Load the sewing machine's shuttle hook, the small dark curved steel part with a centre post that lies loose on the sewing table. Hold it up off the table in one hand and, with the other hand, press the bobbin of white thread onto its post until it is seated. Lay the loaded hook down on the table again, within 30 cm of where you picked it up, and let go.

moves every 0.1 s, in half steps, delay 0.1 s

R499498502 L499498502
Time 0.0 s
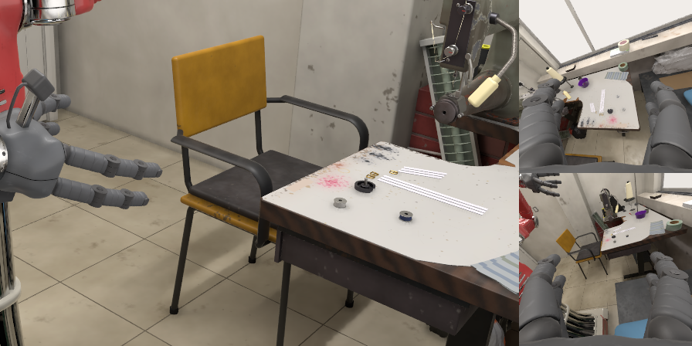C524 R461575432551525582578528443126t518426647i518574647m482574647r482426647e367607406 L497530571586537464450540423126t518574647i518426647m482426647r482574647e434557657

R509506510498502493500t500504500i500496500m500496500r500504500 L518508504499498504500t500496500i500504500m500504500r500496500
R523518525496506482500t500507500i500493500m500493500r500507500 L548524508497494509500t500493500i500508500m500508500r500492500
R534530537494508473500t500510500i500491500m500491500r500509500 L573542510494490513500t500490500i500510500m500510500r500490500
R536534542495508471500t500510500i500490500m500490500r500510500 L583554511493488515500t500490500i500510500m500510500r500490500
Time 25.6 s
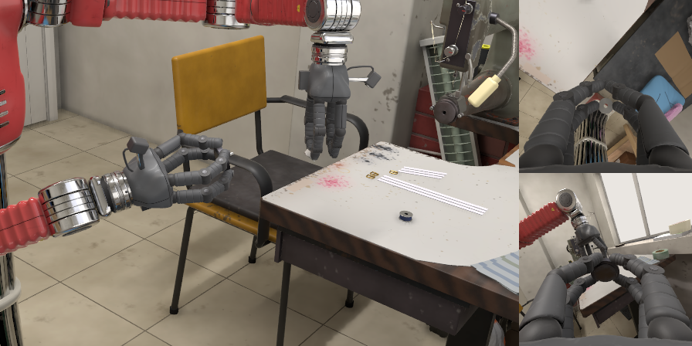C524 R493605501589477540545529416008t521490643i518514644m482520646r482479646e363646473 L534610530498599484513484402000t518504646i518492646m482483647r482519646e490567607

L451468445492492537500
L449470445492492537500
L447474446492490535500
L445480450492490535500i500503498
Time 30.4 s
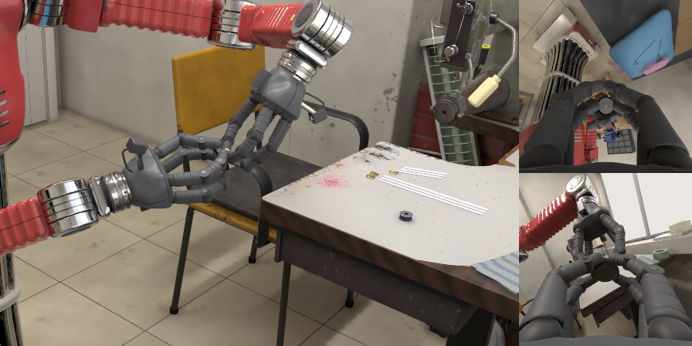C524 R492605501589478540545529416008t521490643i518513644m482520645r482478646e363646473 L500606505451583471535489407000t518504646i518491646m482484646r482519646e493574594

L496498501535488514500
L496496501535488514500
L494498500533488513500
L492498499522492510500
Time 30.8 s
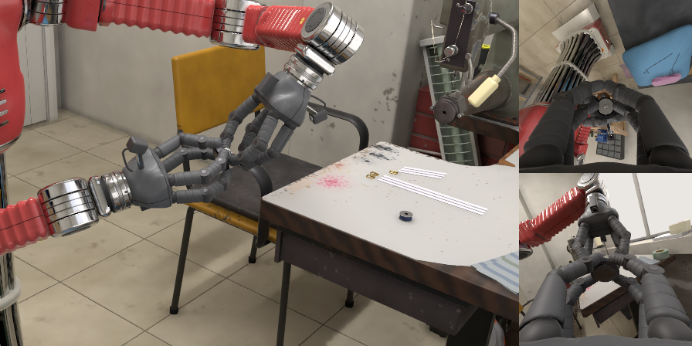C524 R492605501589477540545529416008t521490643i518513644m482520646r482478646e363645473 L500606505445582487543515411000t518504646i518491646m482483647r482519646e495571585

L488500498
L487500495
L487500495
hold
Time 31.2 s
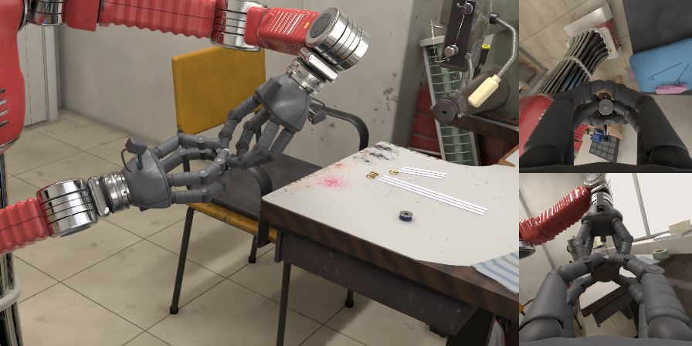C524 R492605501589478540545529416008t521490643i518513644m482520645r482478646e362646473 L499606506442581492546525415000t518504646i518491646m482483646r482520646e496571582

hold
L491498497
hold
hold
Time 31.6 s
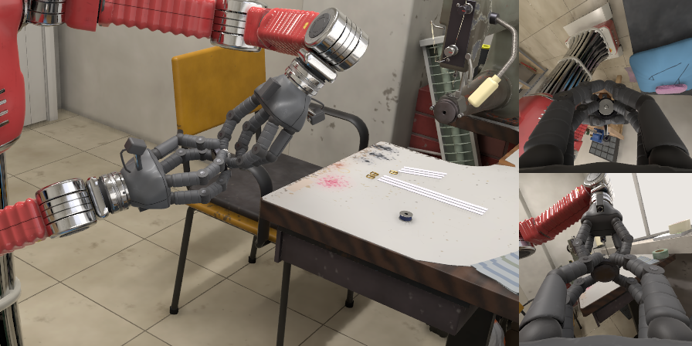C524 R492605500589478540545529416008t521490643i518513644m482520645r482478646e362646473 L499607505442581492546525415000t518504646i518491646m482484646r482520646e496571582

L496496499
L501494503
L501494503
L499494504
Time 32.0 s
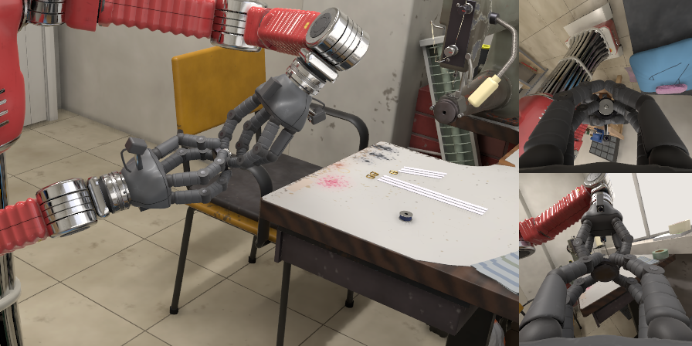C524 R492605500589478540545529416008t521490643i518513644m482520645r482478646e362645473 L500606506442581493546525415000t518504646i518491646m482484646r482520646e496571581

hold
hold
L496496501
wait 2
L497498497
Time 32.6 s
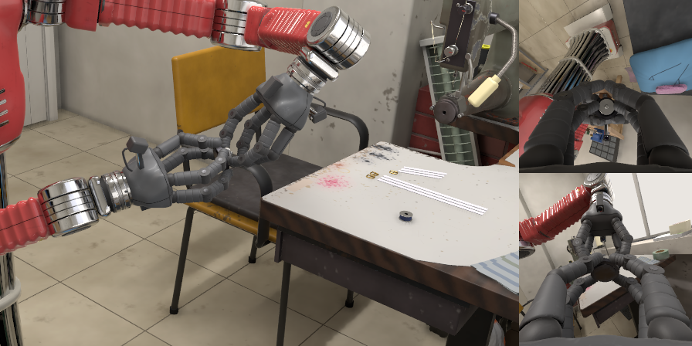C524 R492605501589477540545529416008t521490643i518513644m482520645r482478646e363645473 L500606506442581493546525415000t518504646i518491646m482484646r482520646e496571582

L500498494
L500498494
hold
hold
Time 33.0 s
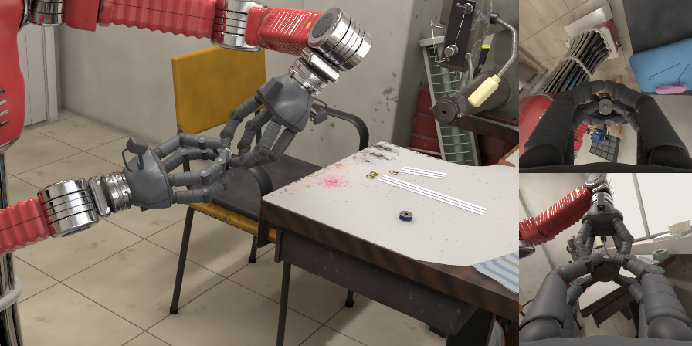C524 R492605500589477540545529416008t521490643i518513644m482520645r482478646e363645473 L500606505442581493545525414000t518504646i518491646m482483647r482519646e496571581

L496496501
Rt498518490i500467481m500463480r500540478 L497496503
Rt498510495i500477488m500472487r500530486
Rt498494501i500499498m500493497r500510496
Rt498482503i500515502m500508501r500494500
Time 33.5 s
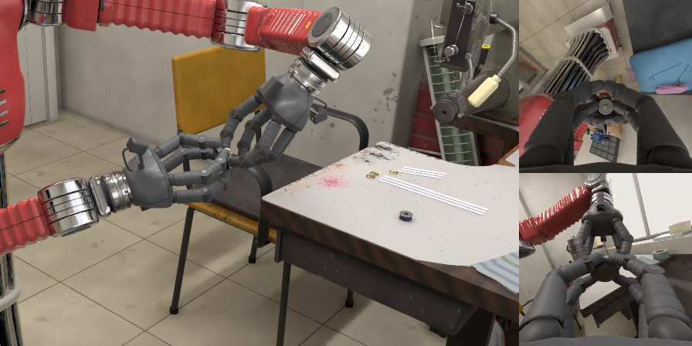C524 R492605501589477540545529416009t521489643i518513644m482520645r482478646e363645473 L500606506442581493545525414000t518504646i518491646m482483646r482519646e496571581

Rt498481503i500517502m500511501r500492500
Rt498483503i500518503m500511502r500491501
Rt499494501i500508501m500506501r500495501
Rt499500500i500502500m500501500r500499500
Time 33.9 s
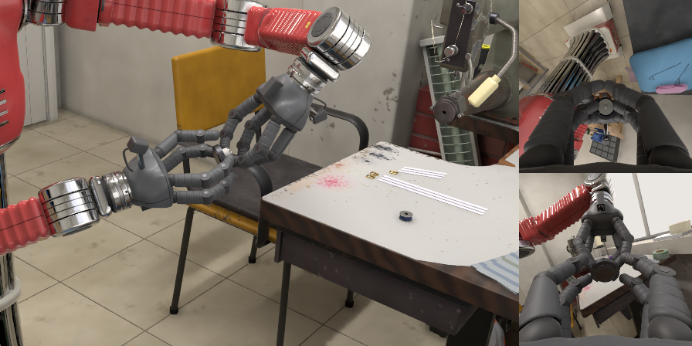C524 R493605501589477540545529416047t518468647i518531647m482531647r482470647e363645473 L500606506442581493545525414000t518504646i518491646m482483647r482519646e496571581

R497498501t500502500i500498500 L501496503
R490500499t500502500 L518490508e502482501
R479504493 L538484519499500497500e504468501
R467508487 L555480531500506487500e502462505
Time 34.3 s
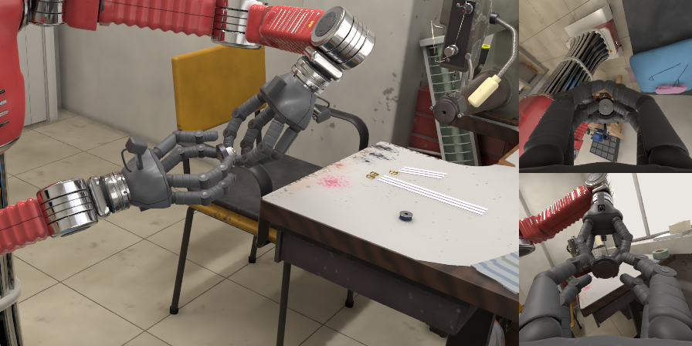C524 R492606501589478540545529416045t518470647i518530647m482530647r482470646e362646473 L503605507442581493545525414000t518504646i518491646m482483647r482519646e496570581

R459512484 L562486540501512477500e502456507
R451516481 L564492547502514469500
R450514481 L566498554503514465500i500503499
R455514483 L564506560503514465500
